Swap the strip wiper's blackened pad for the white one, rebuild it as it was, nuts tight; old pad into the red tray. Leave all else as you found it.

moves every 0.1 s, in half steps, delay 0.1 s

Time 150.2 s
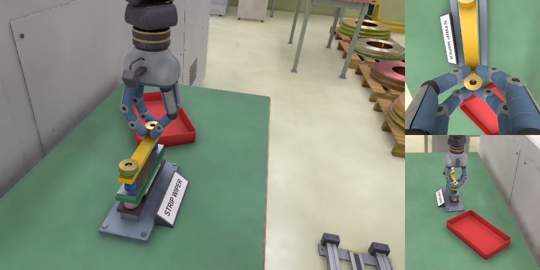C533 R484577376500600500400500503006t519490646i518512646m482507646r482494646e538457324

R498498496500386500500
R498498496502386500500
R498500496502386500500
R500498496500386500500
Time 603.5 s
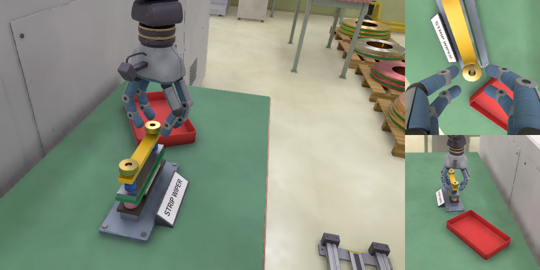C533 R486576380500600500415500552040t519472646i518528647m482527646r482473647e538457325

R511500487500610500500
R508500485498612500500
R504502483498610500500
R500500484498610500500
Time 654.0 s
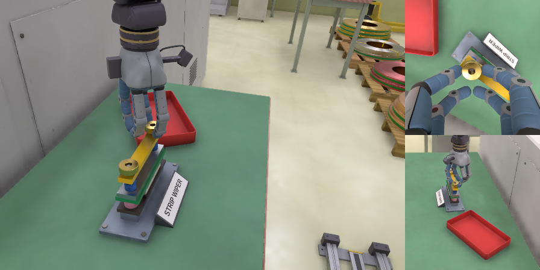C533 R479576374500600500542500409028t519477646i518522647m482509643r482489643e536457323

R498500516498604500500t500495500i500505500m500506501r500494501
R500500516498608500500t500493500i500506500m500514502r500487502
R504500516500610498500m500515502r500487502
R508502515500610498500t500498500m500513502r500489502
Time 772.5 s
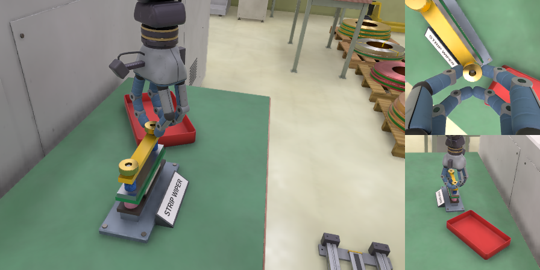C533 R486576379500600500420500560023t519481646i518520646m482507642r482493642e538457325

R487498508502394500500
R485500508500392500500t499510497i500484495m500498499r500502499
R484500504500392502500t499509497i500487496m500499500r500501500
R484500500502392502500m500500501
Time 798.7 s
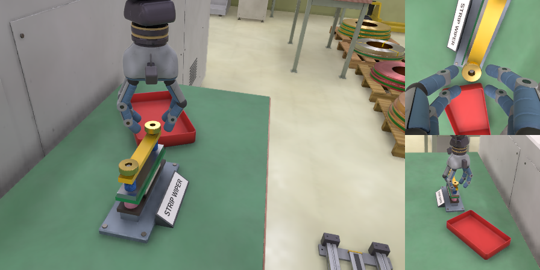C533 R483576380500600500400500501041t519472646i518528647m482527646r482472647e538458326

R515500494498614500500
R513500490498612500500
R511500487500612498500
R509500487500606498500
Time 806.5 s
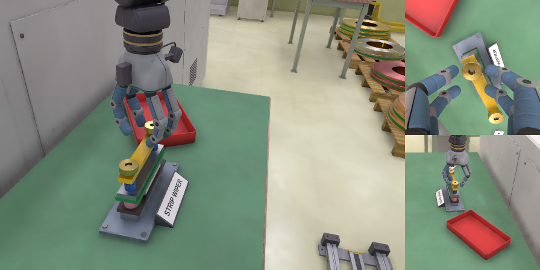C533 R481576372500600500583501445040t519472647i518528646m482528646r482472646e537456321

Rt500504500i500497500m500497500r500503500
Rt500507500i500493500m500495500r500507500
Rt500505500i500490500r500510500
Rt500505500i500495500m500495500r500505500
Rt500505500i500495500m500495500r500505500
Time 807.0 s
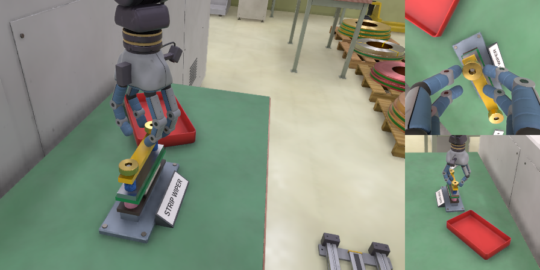C533 R481576372500600500583500445028t519477647i518522647m482523646r482479646e537456322

Ri500501500m500495500r500502500
Rt500504498i500493498m500495498r500506498
Rt500507497i500486495m500490496r500511496
Rt500511495i500481493m500487494r500515494
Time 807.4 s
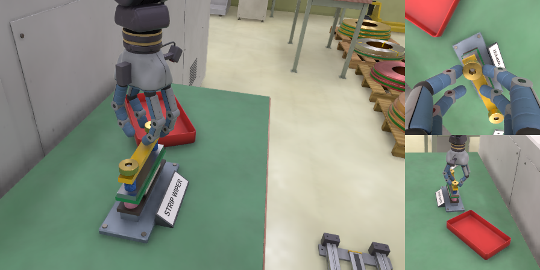C533 R481576372500600500583500445026t519479647i518522647m482518646r482483646e537456322

hold
R500500500500496500500t500512496i500481494m500493498r500508497
R502500500500486500500
R506498497500470500500
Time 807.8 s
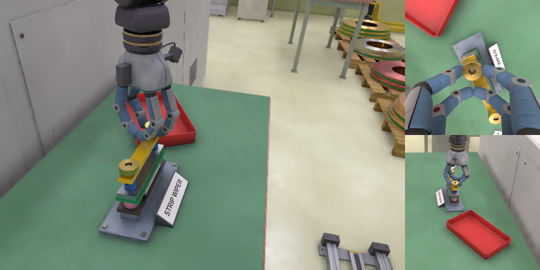C533 R481577372500600500585500447024t519480646i518520646m482508642r482495641e537456322

R508498497500450500500r500503499
R510500497500426500500i500483494m500498499r500502499
R514500498502402500500t499511497i500485495m500499500r500501500
R516500500502386500500t499510497i500486495m500501500r500500501
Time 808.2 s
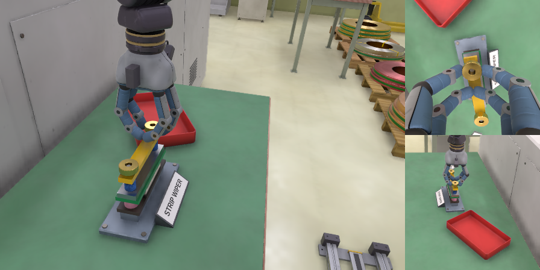C533 R483576371500600500599500484024t520480646i518520647m482508642r482494642e538455321

R517500504502382500500t499509497i500486495m500501501r500499501
R515500508500382500500t499507498i500488496m500503501r500498501
R515498510500380502500t499505498i500489497m500504502r500496501
R512500513500380502500i500491497m500505501r500495501
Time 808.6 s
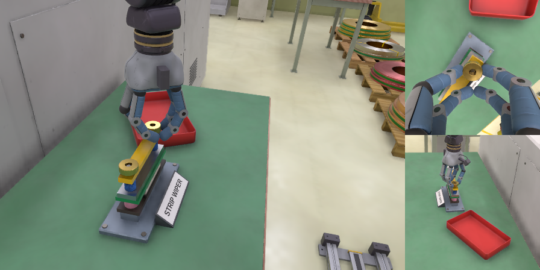C533 R486576372500600500579500561024t519480647i518521647m482510643r482493643e540455321

R510500515502380500500t499504498m500504501r500496501
R504500518502380500500t500506498i500488496m500501500r500499500
R502498518502382500500t500509497i500484494m500495498r500505498
R498500518500382500500t500511496i500481493m500491497r500508497
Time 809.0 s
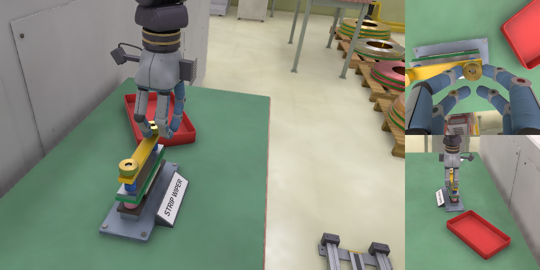C533 R488576376500600500508500600025t519480646i518521647m482513644r482489644e540455323

R496500517500382500500t499512496r500508497
R492500515500380500500i500481493
R489500513502380500500i500482494r500503499
R487500512502380500500t499510497i500484495m500499500r500501500
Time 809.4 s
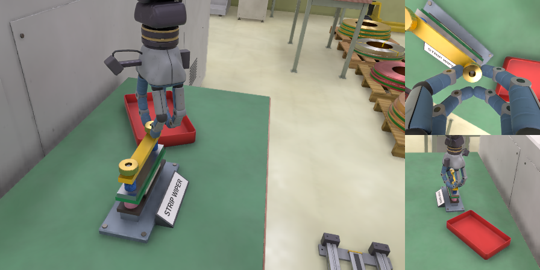C533 R486576379500600500432500574024t519480646i518520646m482508642r482495642e539457325

R483500506500380500500t500509497i500485495m500501500r500500501
R485500506500380500500i500487496m500501501r500499501
R484500502500382502500t499508498i500488497m500503501r500498501
R484498500502382502500t499507498i501490497m500503501r500497501
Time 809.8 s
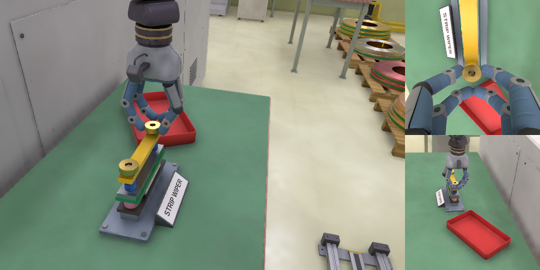C533 R483576380500600500400500500023t520480646i518519646m482509643r482494643e537458326

R482500498502380502500t499506498i501491497m500504501r500496501
R485500490502380500500t499505498i501492497m500504501r500496501
R485500490502380500500i501493498m500504501r500496501
R490500483502382500500t499507498i501489497m500499500r500501500
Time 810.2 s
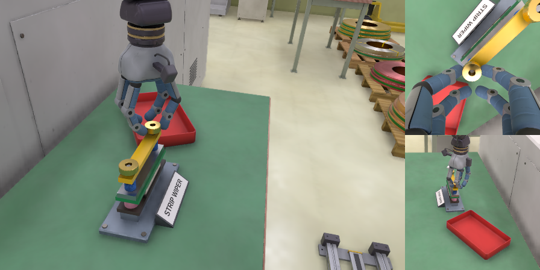C533 R480576379500600500432500426025t519479647i518520647m482513644r482490644e535458325

R492500483500382502500t499511497i501485495m500494498r500505498
R498498482500382500500t500513496i501482494m500491497r500509497
R500500482500380500500i501483494r500507497
R498500484502392502500t499511496i501486495m500498499r500502499
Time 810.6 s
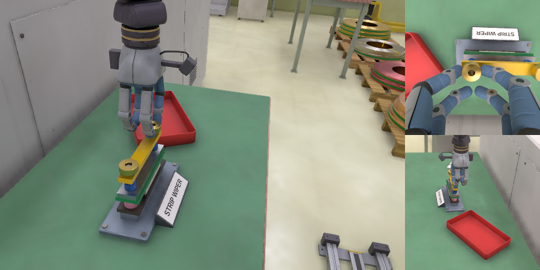C533 R479576376500600500498500400024t519479647i518519647m482509643r482493643e535458324

R503500488500416500500t499508497i501489496m500503501r500498501
R503500492500446500500t499507498i501491497m500505502r500495502
R502500496500474500500t499506498i501493498m500506502r500494502
Rt499505499i501493498
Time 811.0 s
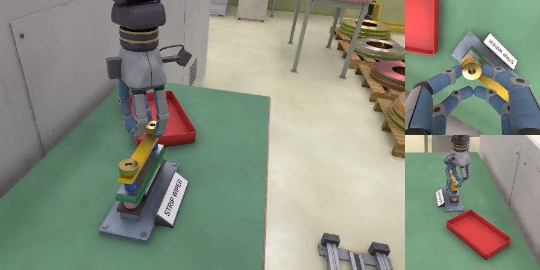C533 R479576373500600500557500418024t519479647i518520647m482511644r482492643e536457322

R500500500500498500500i501493498
Rt500508498i501490497m500499500r500501500
Rt500509497i501489496m500497499r500503499
R500500502500504500500t500504499i500495499m500499500r500501500
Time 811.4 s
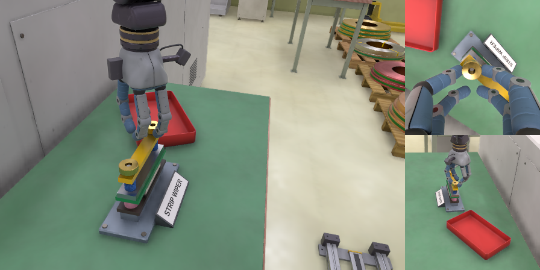C533 R479576373500600500558500419024t519479647i518520647m482513644r482490644e536457322

R500500502500508500500t500499500i500500501m500501500r500499500
R500500502500520500500i500501500m500502500r500498500
R498500504500534500500t500499500m500503501r500497501
R497500508500560500500t500499500i500501499m500503500r500497500
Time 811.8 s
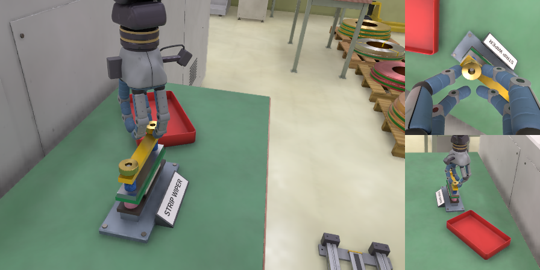C533 R479576374500600500546500411028t519477647i518521647m482514644r482489644e536457322

R496500515500588500500
R498500516498608500500t500495499i500505499m500506500r500494500
R502502518498616500500t500493499i500507500m500510501r500488501
R506500517498618500500t500495499i500506500m500510502r500487502
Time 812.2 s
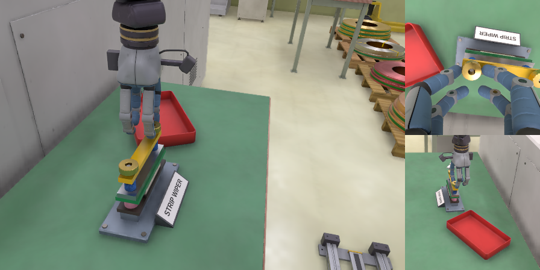C533 R479576377500600500479500402036t519473647i518525646m482520645r482483644e535458324

R508500515500618498500t500499500m500508502
R512500513500618498500i500501500r500494501
R513502511500618500500r500497501
R515500508498618500500
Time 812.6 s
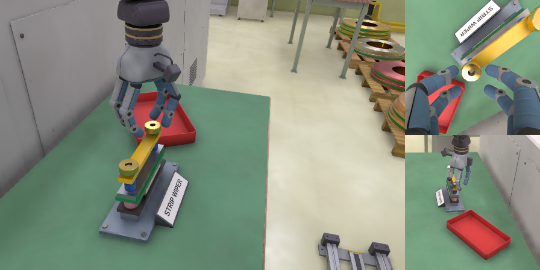C533 R481576380500600500414500449040t519472647i518528647m482527647r482473646e536458325

R517500504498616500500m500501500
R518500502498616500500
R518500498500618500500
R516500496500618500500
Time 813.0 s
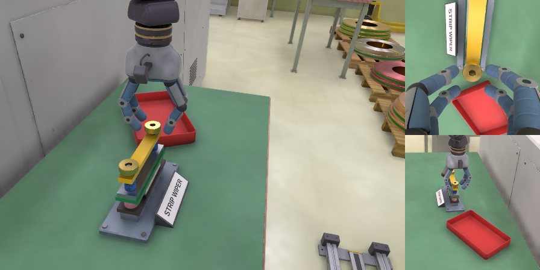C533 R485576380500600500404500529040t519472647i518528647m482528647r482472647e538457325

R515500490500616500500
R513500488498616500500
R510500485498618500500
R507500487498594498500
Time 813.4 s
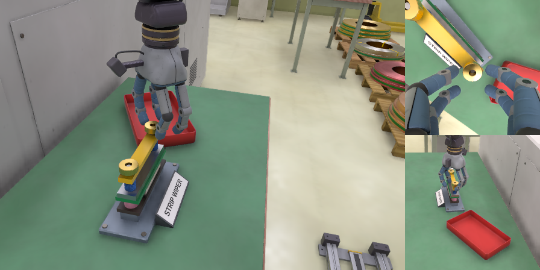C533 R487576378499600500446500584040t519472647i518528647m482528647r482472647e539456324

R503500494500550498500
R500500500500514500500
R500500500
hold
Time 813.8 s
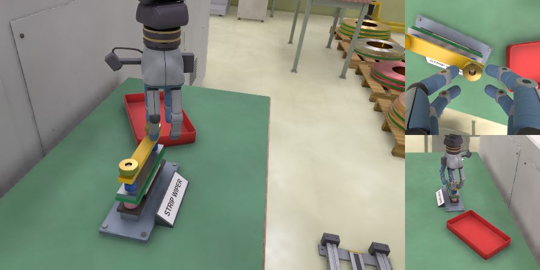C533 R488576377500600500476500597040t519472647i518528647m482528647r482472647e540455323

Rt500504500i500497500m500497500r500504500
Rt500505500i500493500m500495500r500505500
Rt500505500i500495500r500505500
Rt500505500i500495500m500495500r500505500
Rt500505500i500495500m500495500r500505500
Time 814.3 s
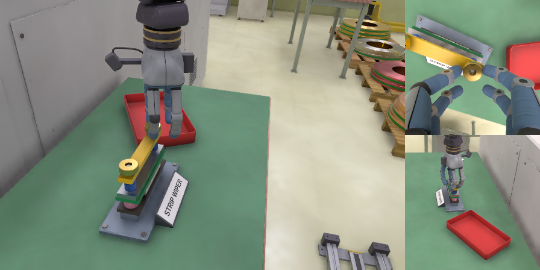C533 R488576377500600500476500597029t519478647i518523647m482523647r482477647e540455323

Rm500495500r500505500
Rt500503498i500494498m500495498r500505498
Rt500507497i500488496m500491496r500510496
Rt500511495i500483493m500487494r500514494
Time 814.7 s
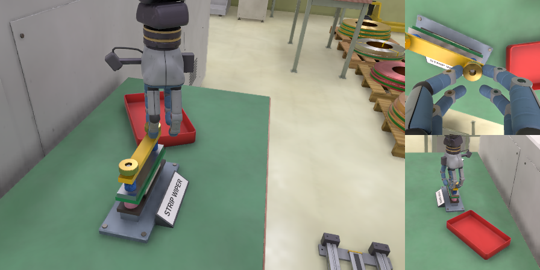C533 R488576377500600500476500597026t519480646i518521647m482517645r482484645e540455323

Rt500511496i500484494m500489496
R500500500500494500500t500512496i500483494m500492498
R500500502500486500500
R498498504500470500500r500502500
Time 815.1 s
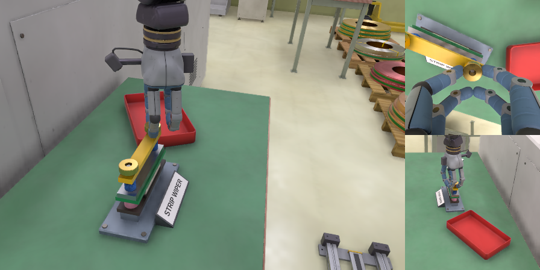C533 R488576377500600500472500596024t519481646i518521646m482507642r482493641e540456323

R497498506500450500500
R495500509500428500500
R493500511502408500500
R491500511502396500500
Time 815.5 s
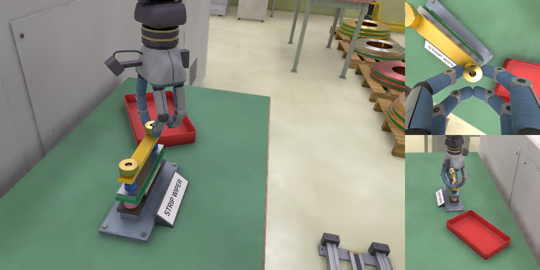C533 R487576379500600500432500573024t519481646i518521646m482507642r482493642e539456324

R487500510500394500500t499510497i500484495m500499500r500501500
R485500508500394500500
R485498508502392502500t498509497i501486495m500501500r500501500
R484500502502392502500t499509497i501487496m500501500r500499500
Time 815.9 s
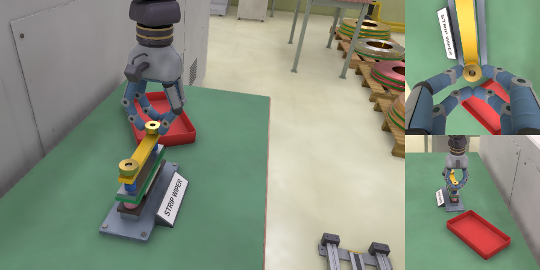C533 R484576380500600500400500508023t520480646i518520646m482507642r482493642e537458325

R484500500502394500500t499508498i501490497m500503501r500498501
R484500498500394500500t499507498i501491497m500503501r500496501
R485500492500392500500i501491497m500503501
R485500492502392502500i501492498
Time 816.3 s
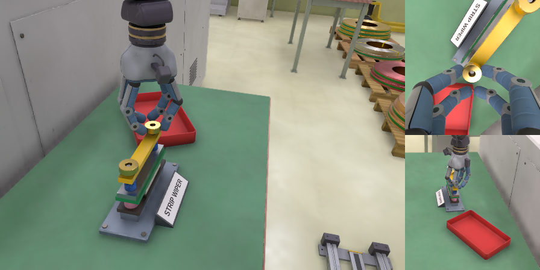C533 R481576379500600500421500439024t519480647i518520646m482510643r482490643e536458326

R488500487502392500500t499506498i501493498m500503501r500497501
R492498485500394500500t499508497i501491497m500501500r500500501
R492500485500394500500t499510496i501488496m500497499r500503499
R498500482500394502500i501489496m500497499r500503499
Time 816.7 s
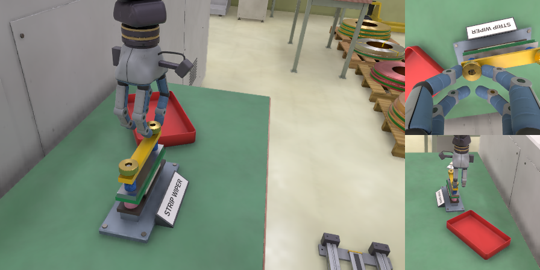C533 R479576377500600500484500401025t519479647i518520646m482512643r482489644e535458324

R498500484500394502500t499511496i501487496m500496499r500504498
R502498484500402500500t499512496i501486495m500496499r500504498
R505500487502420500500i501486495
R505500491500446500500i501486495m500498499r500502499
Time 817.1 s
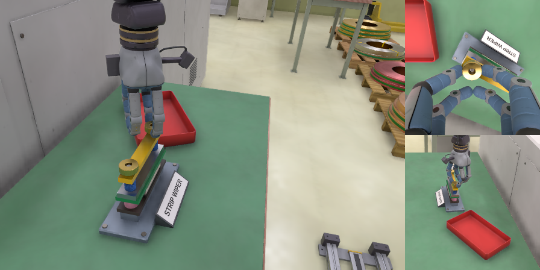C533 R479576374500600500543500410025t519479647i518520646m482508643r482493642e536457323

R502500496500474500500t500511496i501487496m500500499r500501500
Ri501488496m500501500r500499500
Rt500510497i501489497r500499501
Rt499510497i501489497
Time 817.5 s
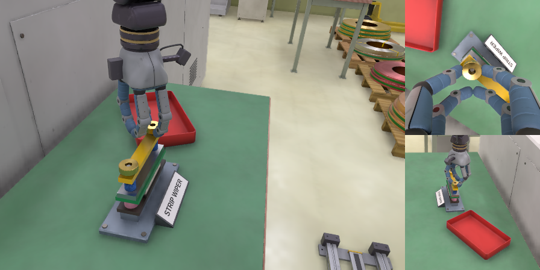C533 R480576373500600500558500419024t519480647i518520646m482508642r482492642e536457322

R500500500500504500500t500505498i501494498
R500500500500508500500t500500499i500499500r500501500
R498500502500520500500t500499500i500501500r500500499
R496500504500534500500m500501500
R497500508500560500500t500499500i500501500m500502500r500499500
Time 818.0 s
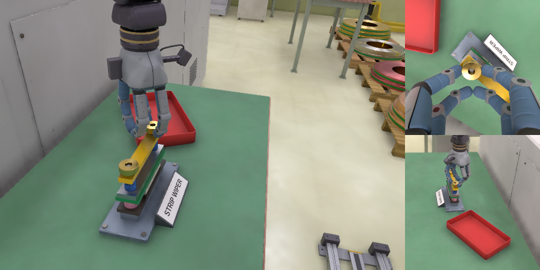C533 R479576373500600500552500415027t519478647i518521646m482508642r482492643e536457322

R497500512498588500500i500501500r500498500
R500500516498608500500t500496500i500505500m500506501r500494501
R500500518498614500500t500493500i500507500m500514503r500485503
R504500518500616500500t499494500m500515503r500484503
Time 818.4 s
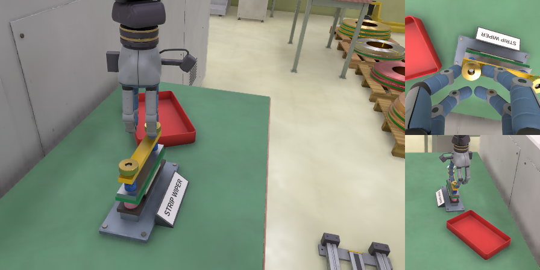C533 R479576376500600500489500401033t519475647i518524647m482512643r482489643e535458324

R508502517500616500500t499498500i500503500m500513503r500487503
R512500515500616500500r500492502
R513500511498616500500m500504501
R515500506498616500500
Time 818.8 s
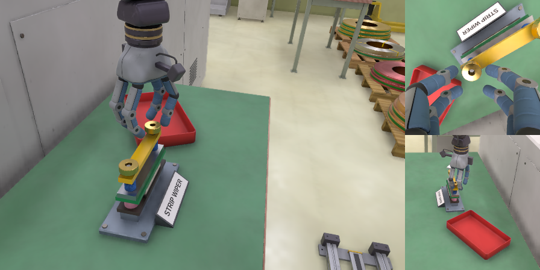C533 R480576379500600500427500432041t518471647i518528647m482526646r482475646e536458325

R517500504498616498500r500498500
R518500502498616498500m500501500r500499500
R518500500500616500500
R516500496500616500500
